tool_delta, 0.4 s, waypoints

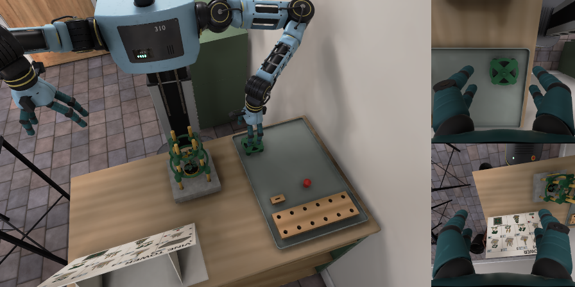R -441 505 453, 0 100 0, 99 0 16, 112, tips 19 -66 131, 19 66 131, -19 66 131, -19 -66 131. L 81 830 653, -9 100 -3, -27 0 96, 95, tips 19 56 131, 19 -56 131, -19 -56 131, -19 56 131. Base. Camera 951, -5 81 59, 100 6 0

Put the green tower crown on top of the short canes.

R500500500t500500500i500500500m500500500r500500500 L474504561500489500501t500500500i500500500m500500500r500500500 B500500500
